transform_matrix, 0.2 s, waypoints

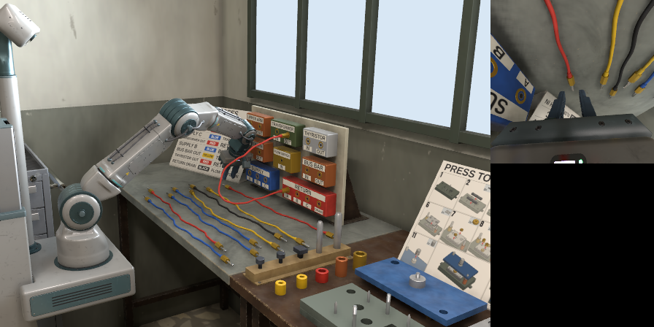R 674 230 57, 1 53 -85, -100 2 0, 26. Base. Camera -266 -1459 611, 50 83 -25, 86 -51 0
matrix: -0.023 -1.000 0.011 0.674 -0.849 0.025 0.528 0.230 -0.528 0.003 -0.849 0.057; gripper: 0.026
base: 0.000 0.000 0.000

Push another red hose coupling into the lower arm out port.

matrix: 0.037 -0.999 -0.026 0.675 -0.849 -0.045 0.527 0.230 -0.528 0.003 -0.850 0.033
